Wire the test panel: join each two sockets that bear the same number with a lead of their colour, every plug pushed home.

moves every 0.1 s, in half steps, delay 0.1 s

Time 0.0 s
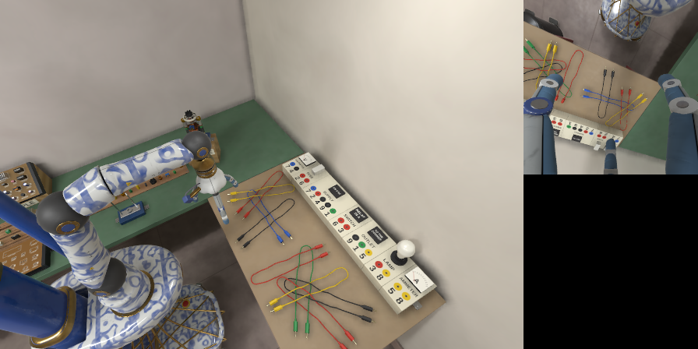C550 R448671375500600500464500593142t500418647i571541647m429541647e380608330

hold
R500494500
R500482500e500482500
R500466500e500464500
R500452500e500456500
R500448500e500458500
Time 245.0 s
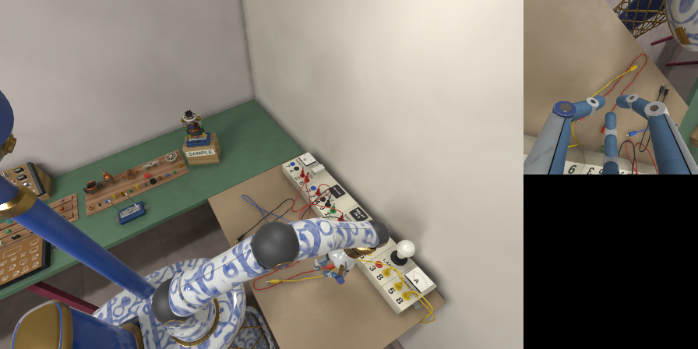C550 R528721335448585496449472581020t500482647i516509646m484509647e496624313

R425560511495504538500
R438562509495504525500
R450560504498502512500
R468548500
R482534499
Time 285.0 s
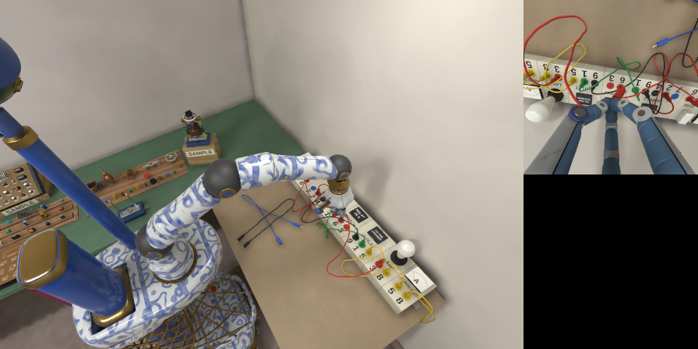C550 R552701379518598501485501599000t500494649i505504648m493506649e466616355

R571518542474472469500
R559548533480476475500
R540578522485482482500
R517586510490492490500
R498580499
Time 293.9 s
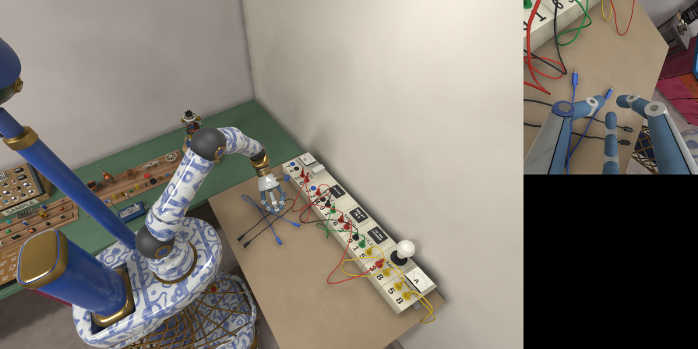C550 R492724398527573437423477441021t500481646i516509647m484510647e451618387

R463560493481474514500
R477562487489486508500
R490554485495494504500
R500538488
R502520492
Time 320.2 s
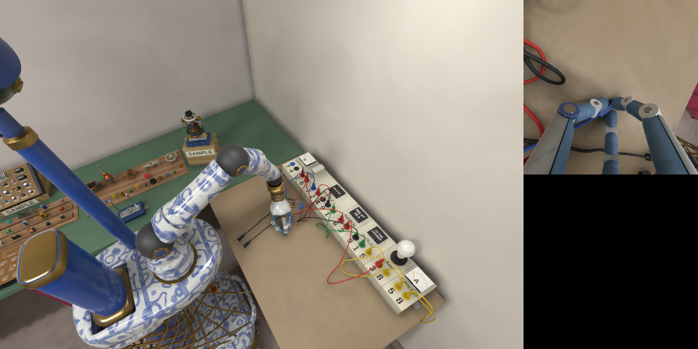C550 R500753389511585449424474440009t500487646i509505646m488508647e466633384

hold
Rt500502499i499499499m502499499
Rt500499500i501500500m501500500
Rm499500500
Rt500498500i502501500m498501500
Rt500498500i502502500m497501500
Rt500497500i503502500m497501500
Rt500494500i506504500m495502500
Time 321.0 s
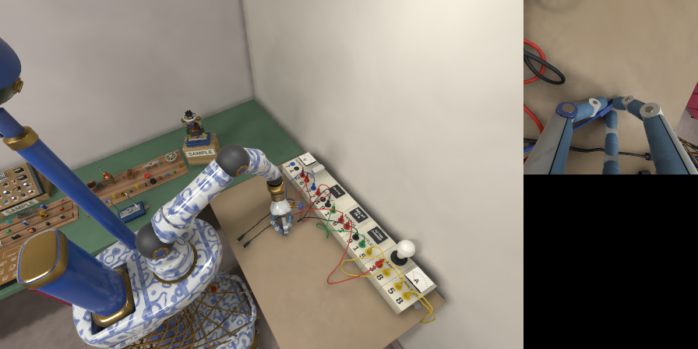C550 R500753389511585449424474440013t500485646i511506646m487509647e466633384

Ri506504501
Rm498501500
Rt500498501m499500500
R501490507496504500500t500499501m500499500
R504472521488512500500t500501500i497498499m503497499
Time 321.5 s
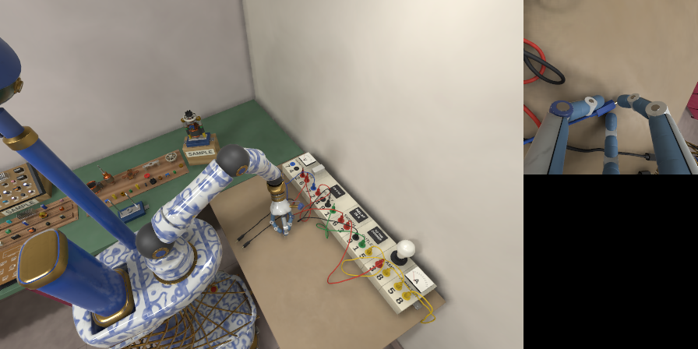C550 R500753389511585449424474440024t500480646i517510647m483511647e466633384

R507462536482524499500t500501500i500499500m500499500
R507466550475532500500i501500500
R507476554470534500500i501501500
R508482555473530499500
R504486546479522500500
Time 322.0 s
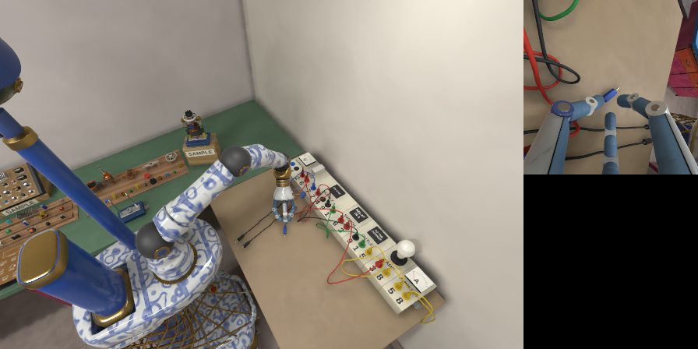C550 R502745400498574433413465465023t500480646i517510646m483509646e466645393

R503490536488514500500
R503494524494506499500t500501499i499499499m502499499
R502496513t500503499i496498499m504498499
R502498505t500501500i499500500m501500500
R501500503500500500500t500502500i498499499m503499499
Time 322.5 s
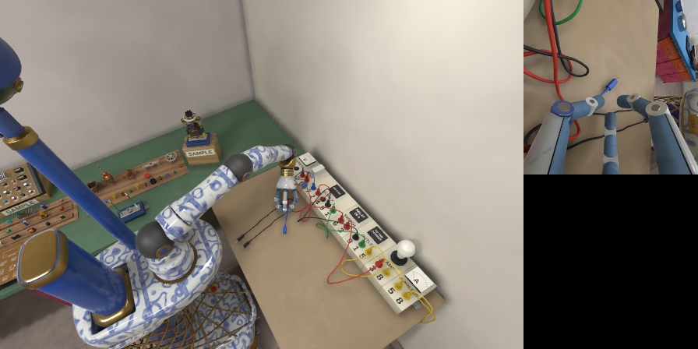C550 R503742408490567426410463479020t500482646i516509646m484509646e464659400

Rt500499501i501500501m499501501
hold
hold
R498510483
R497522469
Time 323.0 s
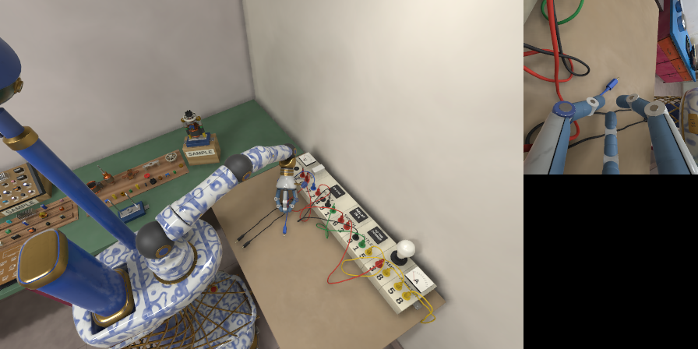C550 R503743408490567426410463479020t500482647i516509647m484509647e464659400

R494532465
R494536469
R496534477
R499528486
R499520493
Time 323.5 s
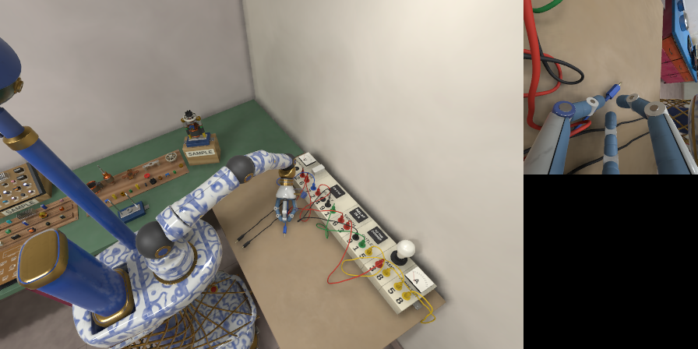C550 R501751401490567426410463479020t500482647i516509647m484509647e466659398

R499514497t500503500i498499500m502499500
R501508498t500505500i496498500m504497500
R498508499i496498500m505497500
R498508499t500503501i496498500m504497500
Rt500503501i496497500m504497500
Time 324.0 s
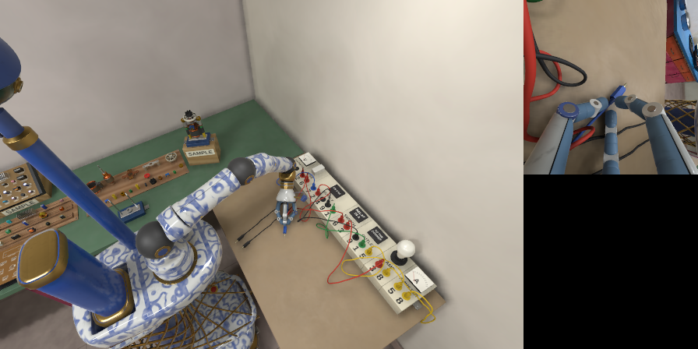C550 R502754400490567426410463479011t500488646i513507647m488507647e467661398

Rt500502501i495497500m504497500
Rt500503501i495497500m504497500
Rt500503501i495497500m504496500
Rt500504500i495497499m505495499
Rt500505500i494496499m502497499
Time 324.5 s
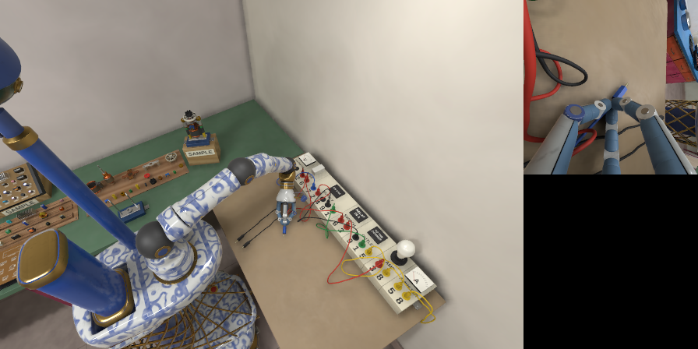C550 R502754400490567426410463479001t500493647i508504648m493506648e467661398

Rt500501499i493496498
Rt500503498i495497497m505495497
R499498497t500506497i491494494m510492494
R500490496t500508497i490494494m511491494
R499474493i490494494
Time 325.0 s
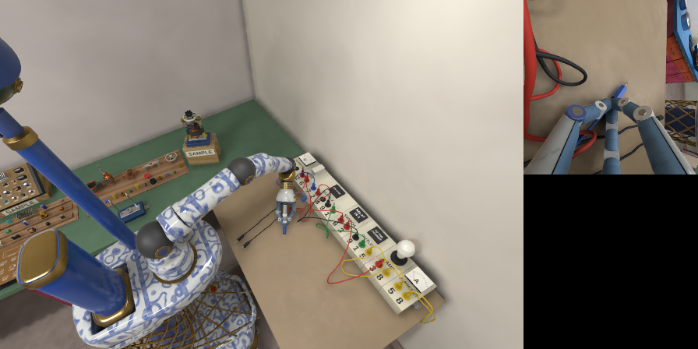C550 R501754399490567426410463479000t500493647i506504648m493506648e467661398

R499462490t500507497i491495495m510493495
R499458490t500505497i493496496m508494495
R499460490
R499472493
R499484497
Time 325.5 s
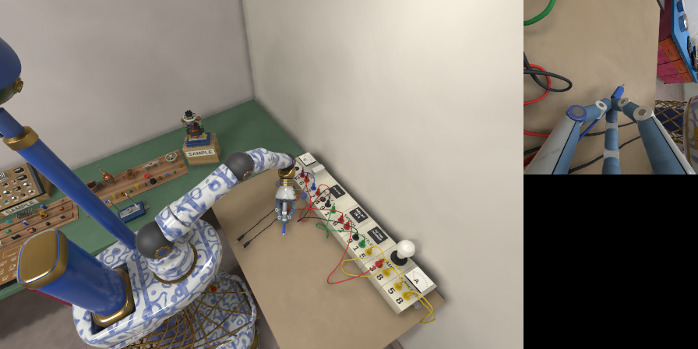C550 R501744397490567427410463479000t500493647i506504648m493505648e466650395

hold
R498498499
hold
hold
R499476502502504497500
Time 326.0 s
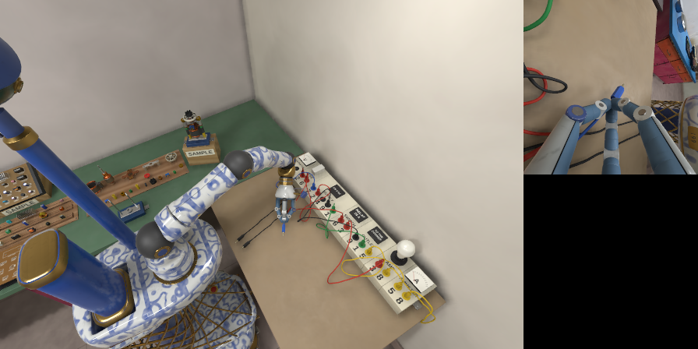C550 R501743397490567426410463479000t500493647i506504648m493505648e466649395

R499450506507508492500
R494434515513514484500
R488430525518522476500
R485432535521528470500
R485438544524528470500
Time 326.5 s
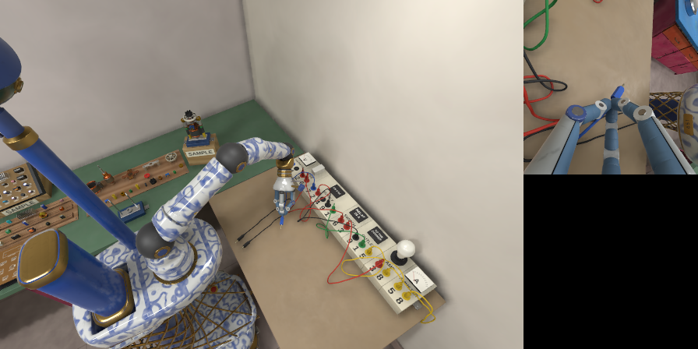C550 R500730400491575434404476486000t500493647i506504648m493505648e463635391

R484446550525530468500
R482454554525530468500
R483462555526530469500
R487466557526532469500
R488472559525530468500
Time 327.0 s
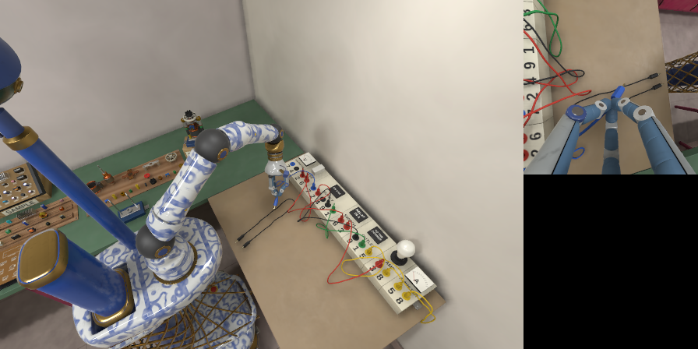C550 R495716416502591458402510515000t500493647i506504648m493505648e450616387

R488476559526530466500
R492478560527530467500
R495480559526530469500
R497484563526532466500
R500488566526532466500
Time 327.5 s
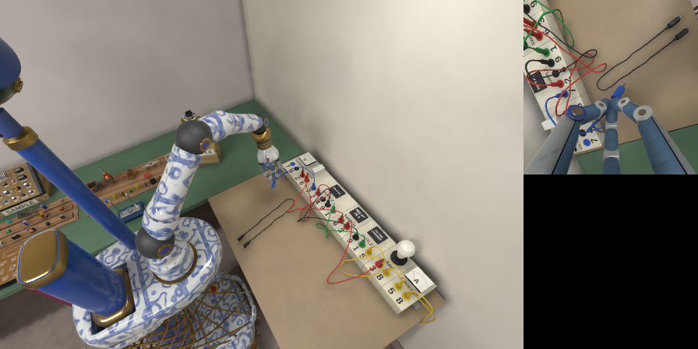C550 R493710434522595477418531548000t500493647i506504648m493505648e440610389

R504490566526530466500
R511494568526530466500
R514496570526530466500t500506497m508494495
R519500572526530466500t500507497i491495495m509493495
R526502576526528466500m510493494
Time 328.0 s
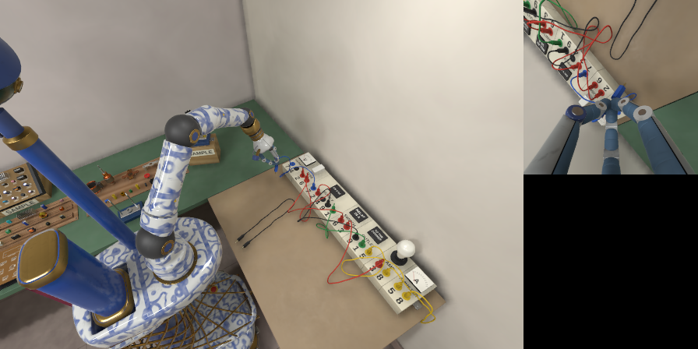C550 R496708451544589489444537574000t500493647i506504648m493505648e432612397

R534508578524526470500t500508496i490494494m511492493
R549518577517520477500t500509496i489493493m512492493
R558530573511512483500
R552544554507506492500
R538554530502502497500m512491492
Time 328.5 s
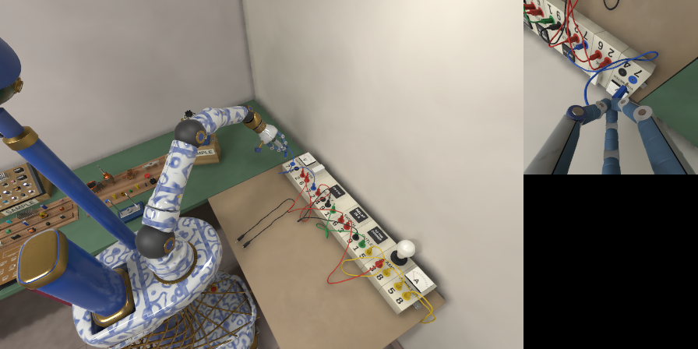C550 R507711473562578492470533590000t500494647i506504648m493506649e431631412

R523550513
R511540504
R504522500t500507497i491495495m509493494
R503510499t500505497i493496496m508494495
hold
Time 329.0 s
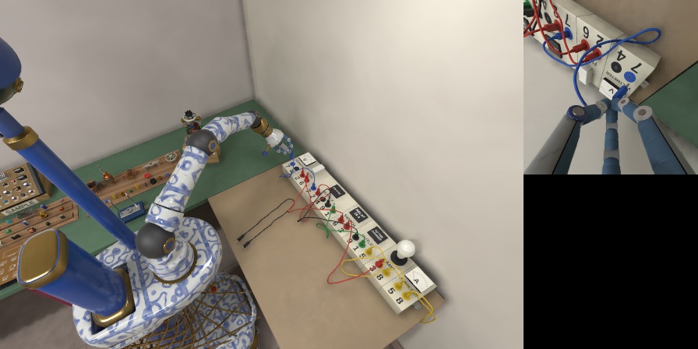C550 R513722477563577492472532590000t500494648i506504648m493506649e435644417

hold
hold
R497508494499500493500
R492516489497500485500
R493514492498500487500
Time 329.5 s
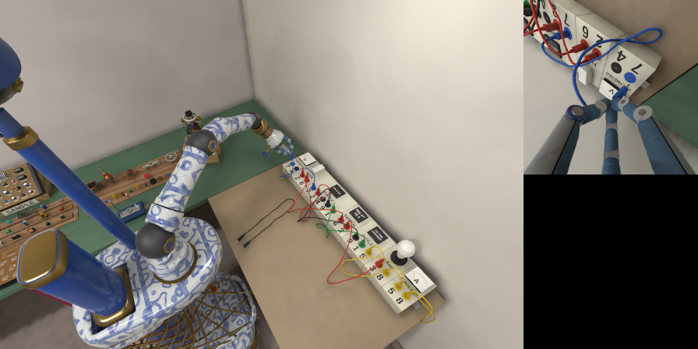C550 R513724477565576492472533590000t500493647i506504648m493505648e435644417

R497510496498500495500
hold
hold
hold
hold
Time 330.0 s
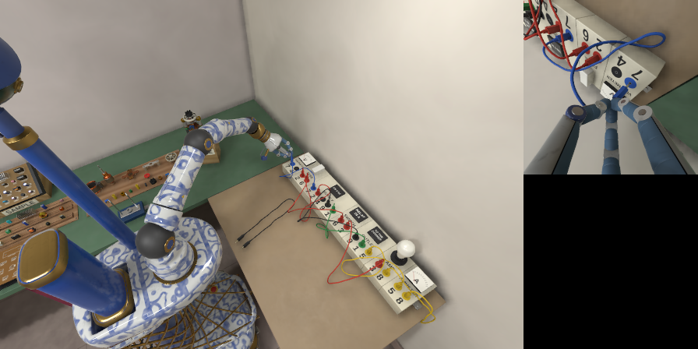C550 R512726476569572491474536590000t500493647i506504648m493505648e432644419

hold
R502504501
R503508502
R505508503
R505504503
R505504503
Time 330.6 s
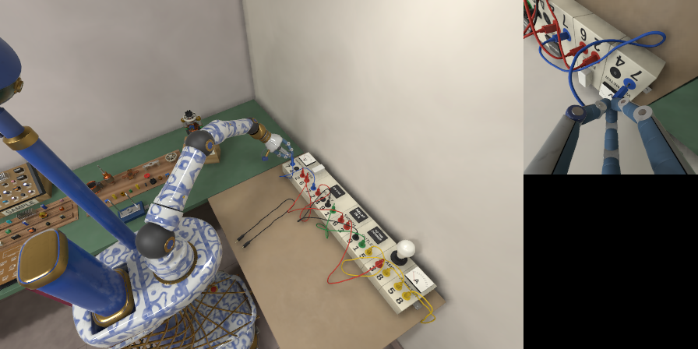C550 R513727476569572491474536590000t500493647i506504648m493505648e432646419

R503504502
R500506500
R497506498
R497504498
hold
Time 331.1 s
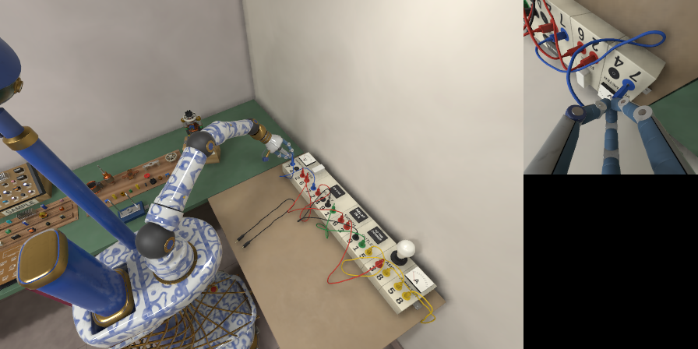C550 R513729476569572491474536590000t500493647i506504648m493505648e433647419

Rt500506497m508494495
Rt500507497i491495495m509493495
Rm510493494
Rt500508496i490494494m511492493
Rt500510495i487493492m513491492
R500506500t500513493i483490489m517489488
R500510500t500509496i489494494m512492493
R500512500501500503500t500508496i491494494m510493493
R503510499501500507500
R503508499504500523500i490494494m511493494
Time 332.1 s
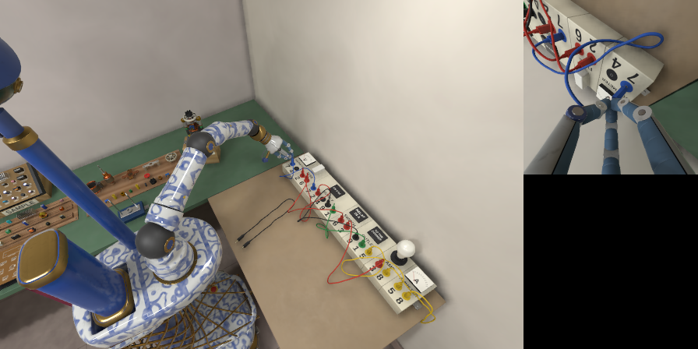C550 R513730476569572492474535590000t500493647i506503648m493505648e433648419

R503508499506500535500
R503508499505500540500t500509496i489494494m512493494
R504512500504500534500t500508496i491494494m511493494
R502518501504500523500i492494495
R503524499m511495494
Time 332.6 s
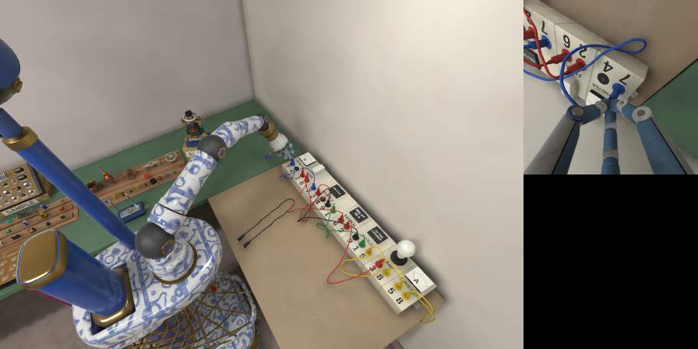C550 R513731477548588495466524591000t500493647i504503647m493503648e444649414

R503526499
R504526497
R504528497
R504528497
hold
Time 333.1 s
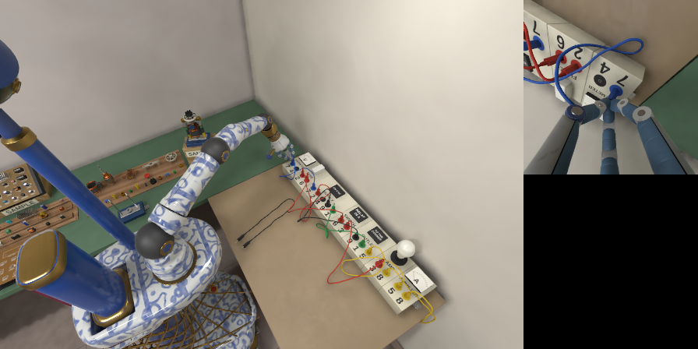C550 R513733477545589496465522591000t500492647i504503647m492501648e445651414

hold
R504514497
R504502497m512497495
R504500497t500504497i497497496m507500496
R502498497t500496498i505502498m499505498
R499492497t500490499i511505499m493508499
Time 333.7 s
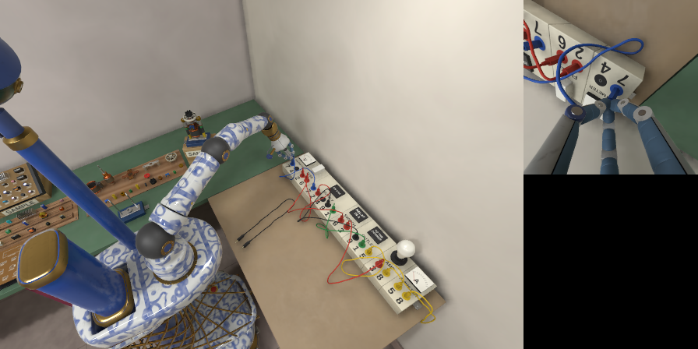C550 R513732477544590495465522591000t500492647i505504647m491501647e446651414

R498486499t500489500m493508499
R497488501t500491501m493505500
Rt500497501m497502501
Ri502501501
Rt500501500
R499494497
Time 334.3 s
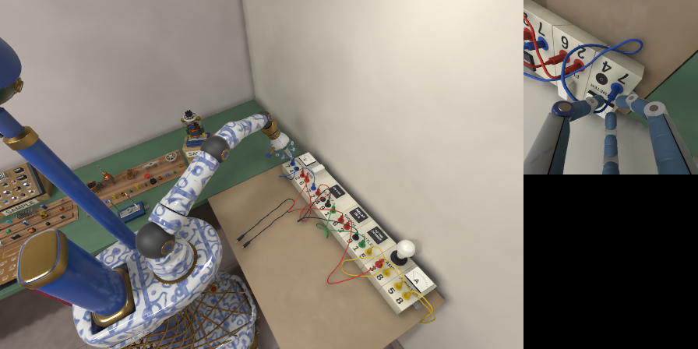C550 R513730477544590495465522591021t500481647i515509646m484510647e445649413

R490472492
R481448480499498502500
R470440456497494510500
R464448432493490517500
R465462419490486526500
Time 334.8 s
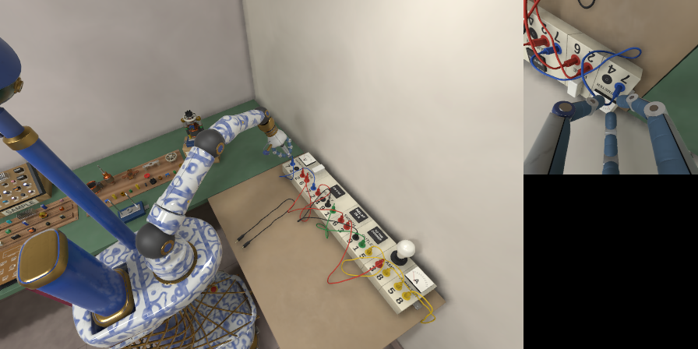C550 R509721472541591496463521590021t500481647i516509647m484510647e444636409

R465476414488482534500
R468486414488478539500
R470494415486476542500
R473500416486476542500
R476504420486478542500
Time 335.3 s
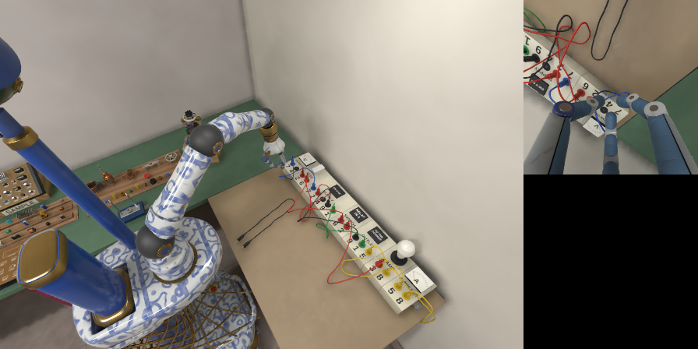C550 R498715446511599490439515578021t500481647i516509647m484510647e451619390

R473506421485476544500
R475510422485476544500
R475514422485476544500
R474516424486476542500
R474520424486476542500
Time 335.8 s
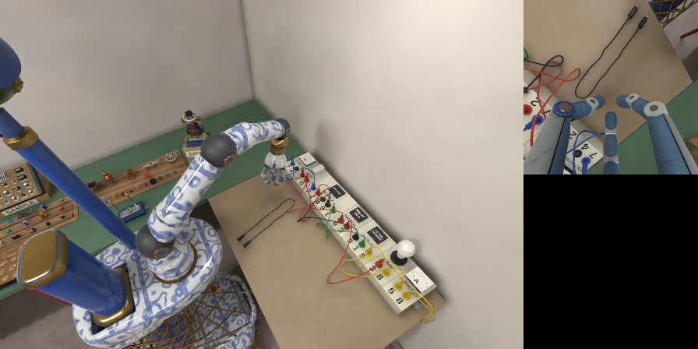C550 R490717427479595477422499563021t500481647i516509647m484510647e459622383

R472526423486478542500
R470532422487478541500
R470538422488478539500
R468548425487480536500
R468558430487482532500
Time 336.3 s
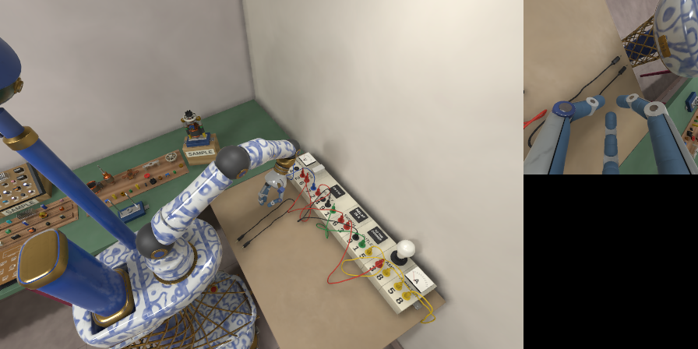C550 R482724405453578458415474547021t500481647i516509647m484510647e468630379

R470562442494488519500
R475558459498494508500
R481546473
R490532485
R495520493
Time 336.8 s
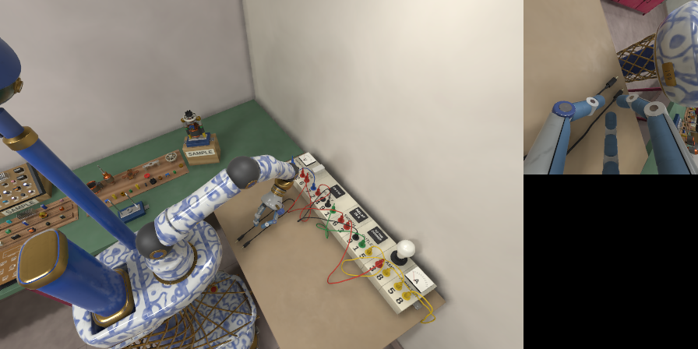C550 R474739390446567449417462540021t500481647i516509647m484510647e473639377

R497508498
R498502499
hold
hold
hold
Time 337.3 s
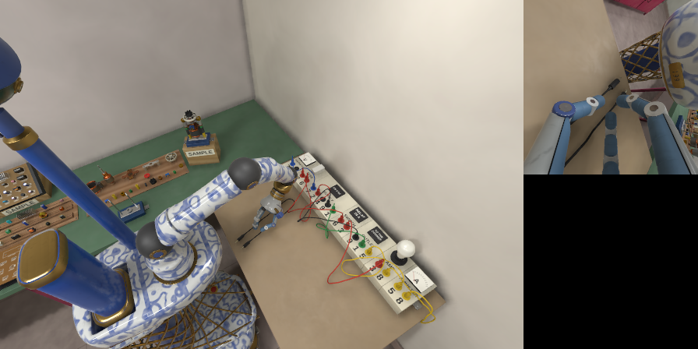C550 R473742389446567449416463540021t500481647i516509647m484510647e474640377

R485510490500502500500
R471522477498504499500
R467532473498504499500
R471538475500504500500
R479536479
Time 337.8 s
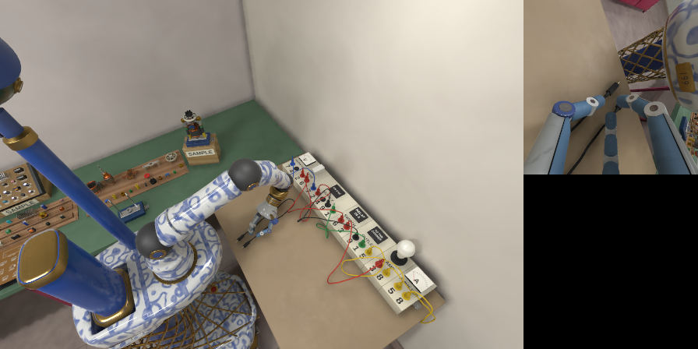C550 R467747385445567450417463543021t500481647i516509647m484510647e474640376

R489530487
R494522494
R497516498t500503500i497498500m503498500
R500508500t500505500i495497500m505497500
R500506500t500504501
